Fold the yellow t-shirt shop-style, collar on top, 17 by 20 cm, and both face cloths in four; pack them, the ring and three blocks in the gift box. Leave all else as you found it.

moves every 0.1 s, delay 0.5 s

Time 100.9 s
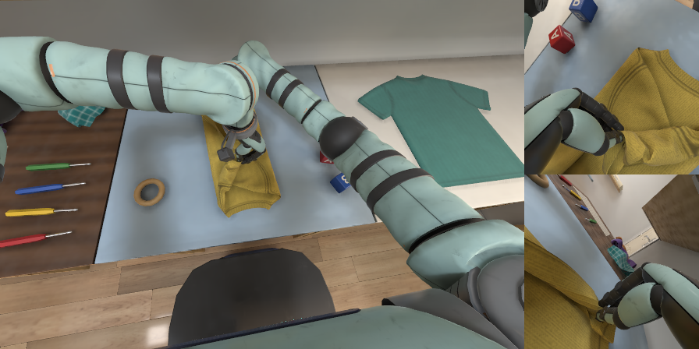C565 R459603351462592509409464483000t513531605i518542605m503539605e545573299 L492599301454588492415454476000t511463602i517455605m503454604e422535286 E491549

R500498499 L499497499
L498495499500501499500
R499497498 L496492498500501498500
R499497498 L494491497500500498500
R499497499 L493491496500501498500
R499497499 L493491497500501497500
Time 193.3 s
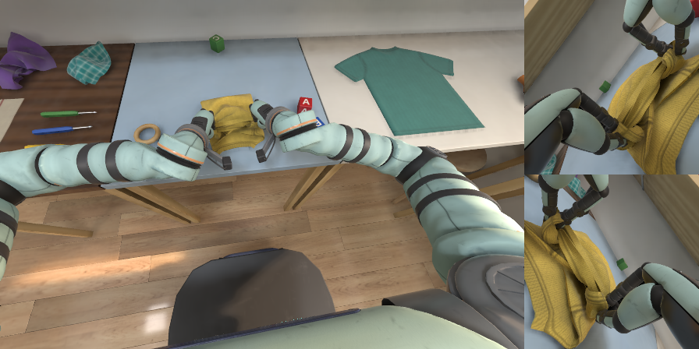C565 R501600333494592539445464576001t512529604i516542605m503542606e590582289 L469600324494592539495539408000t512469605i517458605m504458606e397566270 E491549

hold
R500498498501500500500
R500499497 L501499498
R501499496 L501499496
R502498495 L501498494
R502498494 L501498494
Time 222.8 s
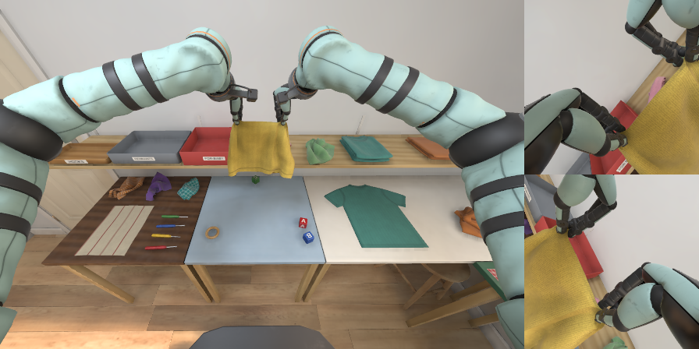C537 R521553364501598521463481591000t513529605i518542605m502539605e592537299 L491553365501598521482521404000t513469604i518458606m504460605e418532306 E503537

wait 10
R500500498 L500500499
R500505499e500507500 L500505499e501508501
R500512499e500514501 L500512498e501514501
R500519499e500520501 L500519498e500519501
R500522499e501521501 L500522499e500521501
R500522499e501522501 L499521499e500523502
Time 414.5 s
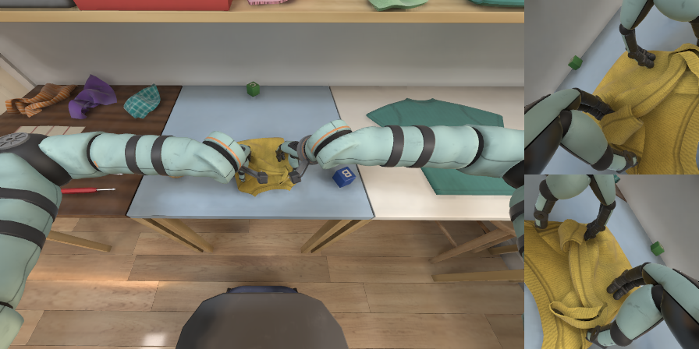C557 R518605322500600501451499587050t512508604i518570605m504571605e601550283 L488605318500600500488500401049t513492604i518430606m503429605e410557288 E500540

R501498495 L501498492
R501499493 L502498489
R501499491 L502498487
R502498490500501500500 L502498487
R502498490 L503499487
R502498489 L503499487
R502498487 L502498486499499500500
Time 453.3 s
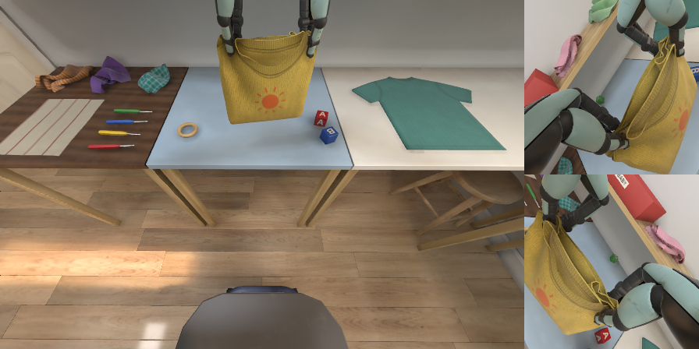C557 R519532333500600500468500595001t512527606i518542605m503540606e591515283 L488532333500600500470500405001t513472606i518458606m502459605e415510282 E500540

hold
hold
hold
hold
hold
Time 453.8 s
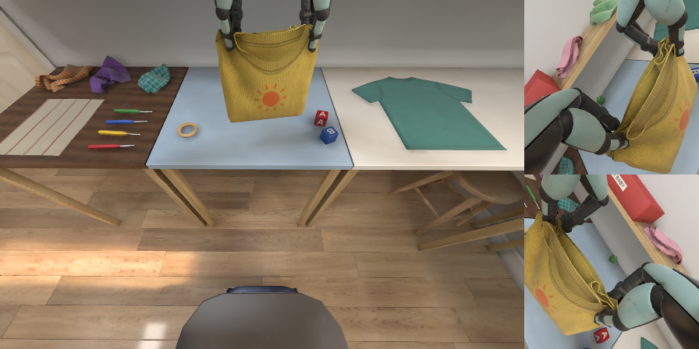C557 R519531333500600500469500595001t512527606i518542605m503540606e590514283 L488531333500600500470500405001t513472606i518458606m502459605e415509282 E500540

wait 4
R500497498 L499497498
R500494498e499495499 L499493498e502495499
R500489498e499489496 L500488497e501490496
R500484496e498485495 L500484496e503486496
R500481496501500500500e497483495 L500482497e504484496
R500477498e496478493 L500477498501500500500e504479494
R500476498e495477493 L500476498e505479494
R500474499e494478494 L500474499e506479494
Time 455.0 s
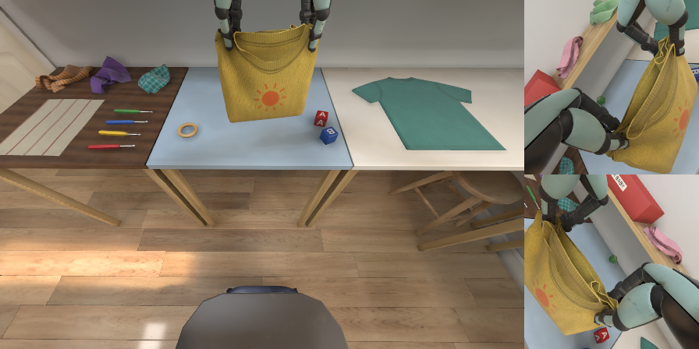C557 R519531333500600500469500595001t512527606i518542605m503540606e590514283 L487531333500600500470500405001t513472606i518458606m502459605e415509282 E500540

R500478499e495481495 L500478500e505482496
R500480499e496481495 L499480499e504482496
R500478499e496480495 L500479498e504480495
R500477498e495479495 L500477498e505479495
R500477498e495478495 L500476499e505479495
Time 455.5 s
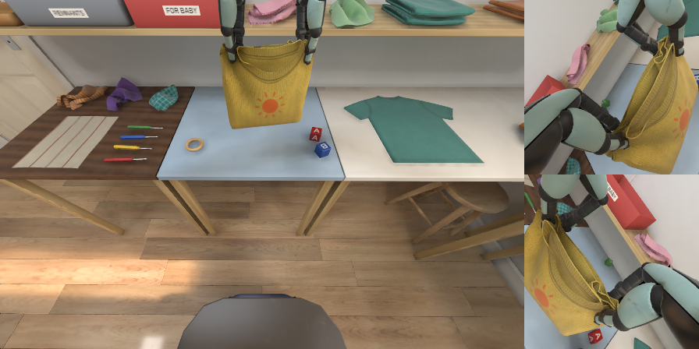C553 R519533340500600501469499595001t512527606i518542605m503540606e589513286 L488532340500600501470501405001t513472606i518458606m502459605e417509285 E500540

R499476499e494478495 L500476499e505480495
R500480500e495481496 L500480499e504482496
R500479500e496481496 L499479500e505482496
R500480499e496481496 L500480500e505482496
R500482498e496483497 L500482499e504484497
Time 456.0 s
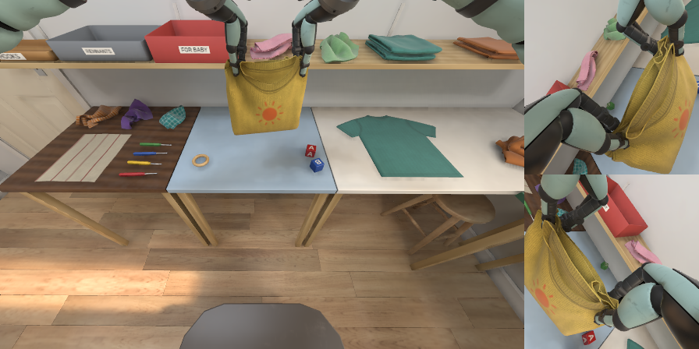C550 R519536348500600501469499595001t512527606i518542605m503540606e588517290 L488535347500600501470501405001t513472606i518458606m502459605e418513289 E500540

R500479499e495482497 L499479498e504482497
R500478499e495481497 L499478498e505480497
R500479499e495481497 L500479499e505482497
R500479499e495482497 L500479499e506483498
R500482499e496485498 L500482499e505485498
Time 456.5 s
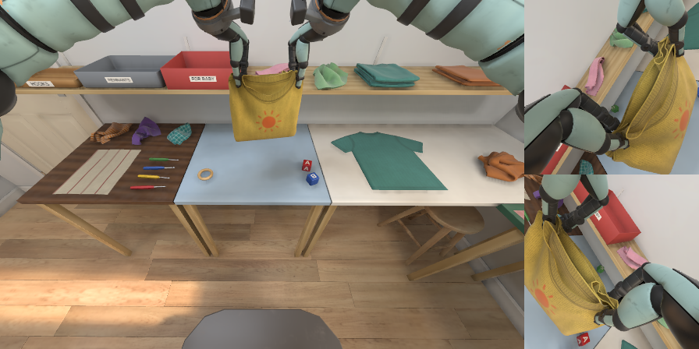C546 R519539355500600501469499595001t512527606i518542605m503540606e585518294 L488538355500600501470501405001t513472606i518458606m502459605e420515294 E500540

R500485499e496487499 L500485499e504487499
R500483499e496486499 L500484499e504487499
R500482499e496484499 L500482499e504486499
R500480499e496483499 L499480499e505483499
R500480498e496482499 L499480499e504482499
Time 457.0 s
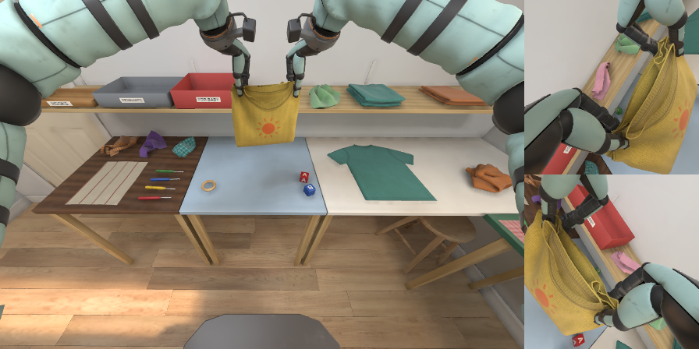C544 R519540361500600501469499595001t512527606i518542605m503540606e584520297 L487540361500600501470501405001t513472606i518458606m502459605e422517297 E500540

R500479498e495481499 L500478499e505482499
R500479499e495482499 L500479499e505483499
R500482500e495485500 L500483499499500500500e504485500
R500482500e496484500 L500483499e504485500
R500481499e496482500 L500480499e503484500
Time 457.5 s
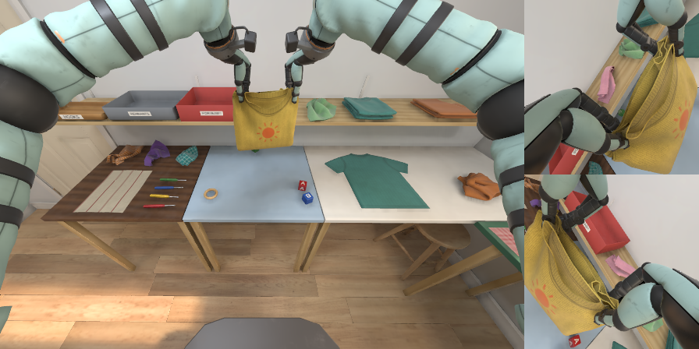C542 R519542365500600501469499595001t512527606i518541605m503540606e582522299 L487542365500600501470501405001t513472606i518458606m502459605e423519299 E500540

R500482498499500500500e497483500 L499481499e503484500
R500483498e497484501 L499483498e502485500
R499487499e498488501 L500488498e501488501
R499491499e498493501 L500491499e502493502
hold
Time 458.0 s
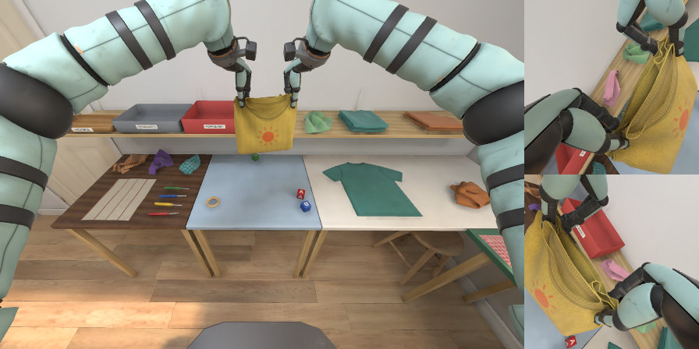C541 R519543368500600501469499595001t512527606i518541605m503540606e581523302 L488543368500600500470500405001t513472606i518458606m502459605e425521302 E500540

hold
hold
hold
hold
hold
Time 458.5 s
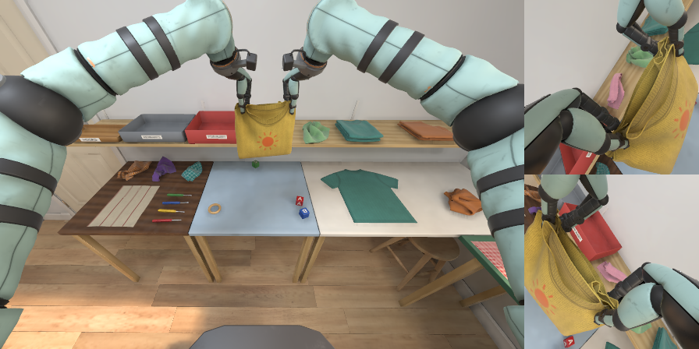C540 R519546370500600500469500595001t512527606i518541605m503540606e581526303 L487546370500600501470500405001t513472606i518458606m502459605e424524303 E500540

hold
hold
hold
hold
hold
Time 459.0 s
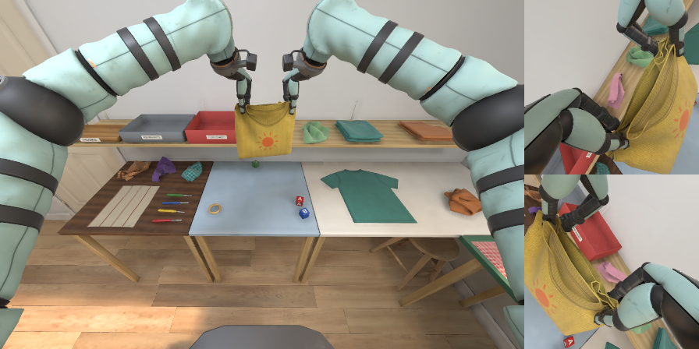C540 R519546370500600500469500595001t512527606i518541605m503540606e581526303 L487546370500600500470500405001t513472606i518458606m502459605e424524303 E500540

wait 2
B504500501
B512500502
B522501504
B532501505
B540501507
B547502508
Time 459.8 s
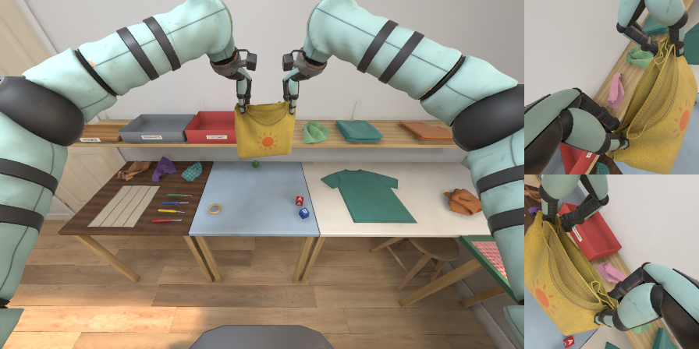C540 R519545370500600500469500595001t512527606i518541605m503540606e581526304 L487545370500600501470501405001t513472606i518458606m502459605e424524304 E500540

B552502509
B556502510
B557503510
B556503510
B553502509
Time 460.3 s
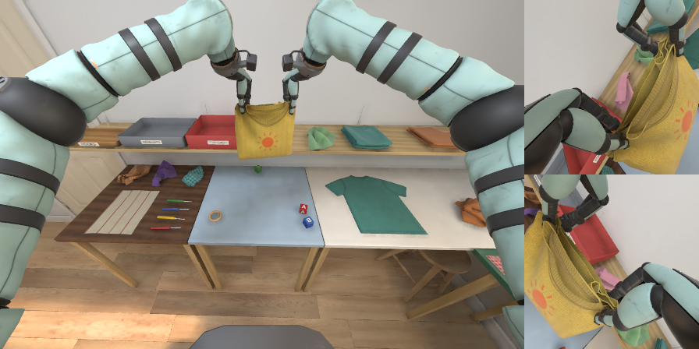C540 R519546371500600500469500595001t512527606i518541605m503540606e581526302 L487545371500600501470500405001t513472606i518458606m502459605e425524303 E500540

B549501508
B543501507
B535501506
B525501505
B515501503
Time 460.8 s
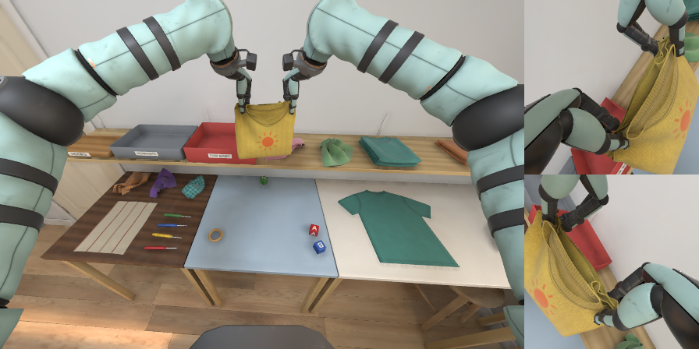C540 R519546370500600500469500595001t512527606i518541605m503540606e581526302 L487546370500600500470500405001t513472606i518458606m502459605e424524302 E500540

B506501501
B502500500
hold
B502500500
B503500501
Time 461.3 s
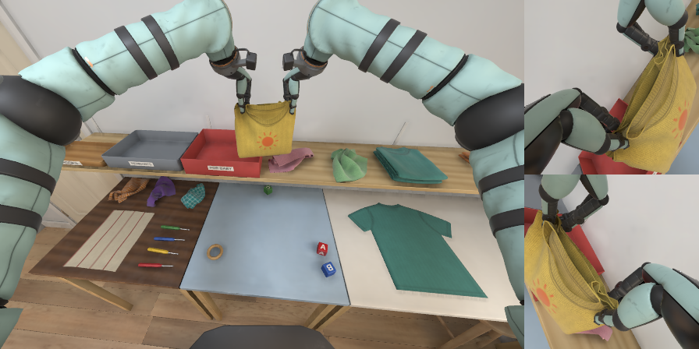C541 R519546369500600500469500595001t512527606i518541605m503540606e581525300 L487546369500600500470500405001t513472606i518458606m502459605e424523300 E500540

B504500501
B505500501
B506500501
B506500501
B507501501
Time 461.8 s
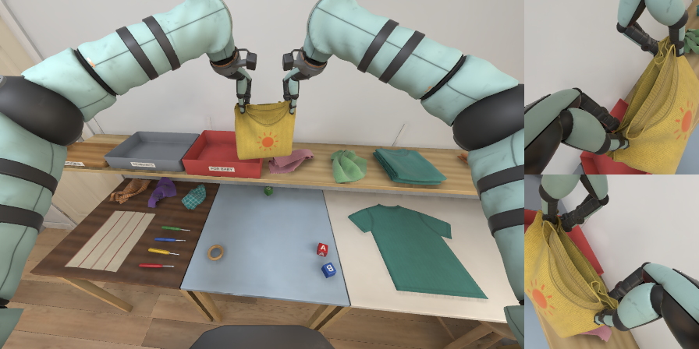C540 R519545370500600500469500595001t512527606i518541605m503540606e581526304 L487545370500600501470501405001t513472606i518458606m502459605e424524305 E500540

B508501501
B508500502
B509500502
B510500501
B510500501
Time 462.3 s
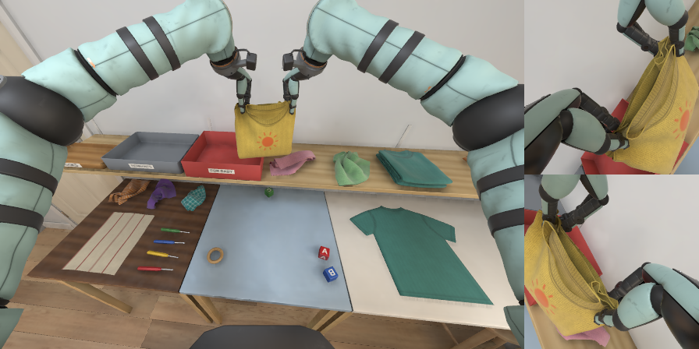C540 R519545370500600500469500595001t512527606i518541605m503540606e581526303 L487545370500600500470500405001t513472606i518458606m502459605e424524303 E500540

B510500502
B511501502
B511501502
B510500502
B510500502
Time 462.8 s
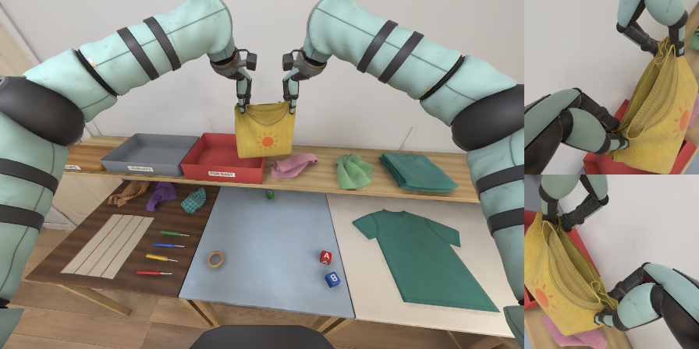C540 R519546370500600500469500595001t513527606i518541605m503540606e581526303 L487546370500600500470500405001t513472606i518458606m502459605e425524303 E500540

B511500502
B511500502
B510501502
B510501501
B509500501
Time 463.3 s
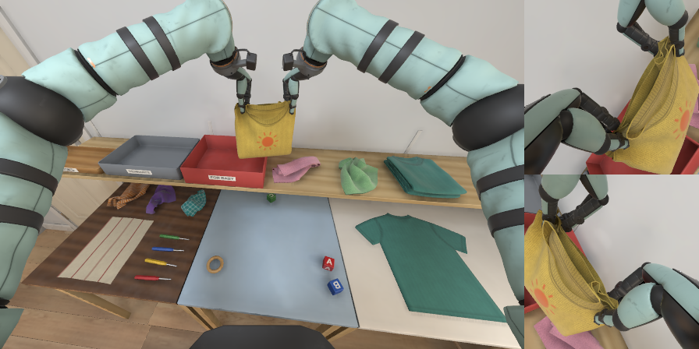C540 R519546370500600500469500595001t513527606i518541605m503540606e581526303 L487545370500600500470500405001t513472606i518458606m502459605e425524303 E500540

B509500502
B508500502
B508500501
B507500501
B506500501
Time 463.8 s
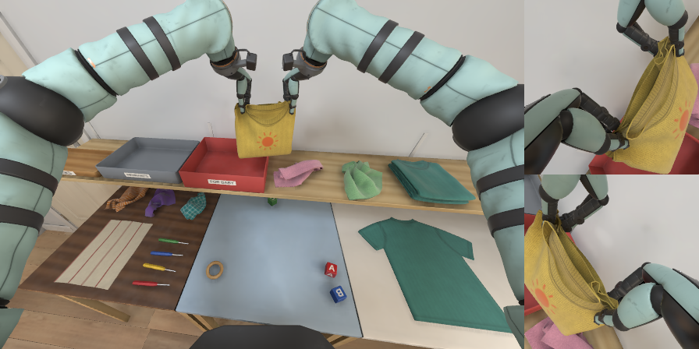C540 R519546370500600500469500595001t513527606i518541605m503540606e581526302 L487545370500600500470500405001t513472606i518458606m502459605e424524303 E500540

B505501501
B505501501
B504500501
B503500501
hold
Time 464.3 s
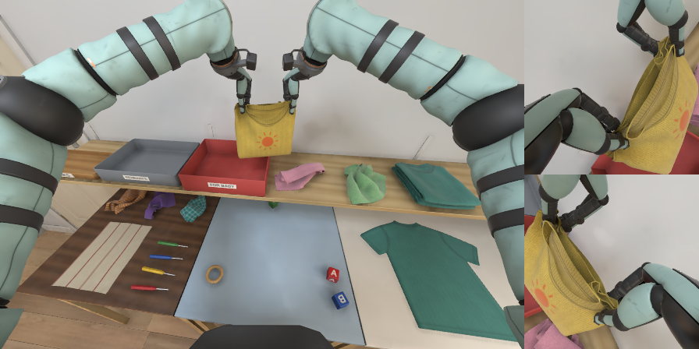C540 R519546370500600500469500595001t513527606i518541605m503540606e581526303 L487545370500600500470500405001t513472606i518458606m502459605e424524303 E500540

hold
hold
hold
hold
R500499499
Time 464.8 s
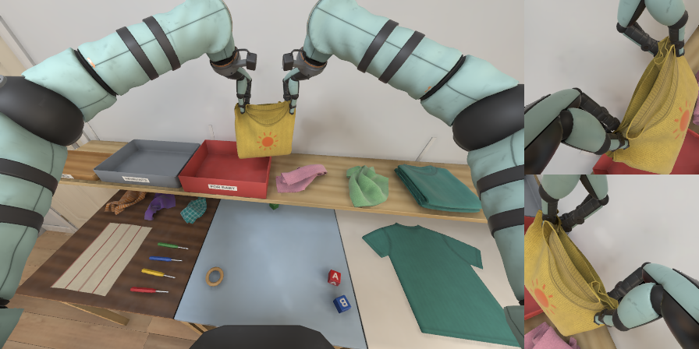C540 R519546370500600500469500595001t513527606i518541605m503540606e581526303 L487545370500600500470500405001t513472606i518458606m502459605e425524303 E500540

hold
hold
hold
hold
hold
